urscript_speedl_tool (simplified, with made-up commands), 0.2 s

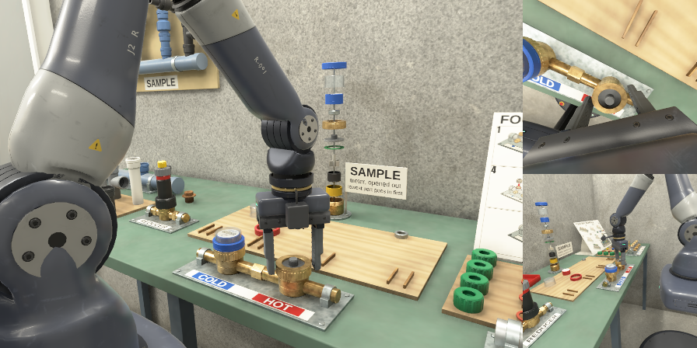R 41 286 566, 0 100 0, 99 0 13, 65. Base. Camera 340, -1 23 97, 100 4 0

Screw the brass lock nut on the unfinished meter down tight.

speedl(in_tool([-0.001, -0.003, -0.001, 0.01, -0.01, -2.10]), a=5)
rq_move(103)
set_base([0.000, 0.000, 0.00])
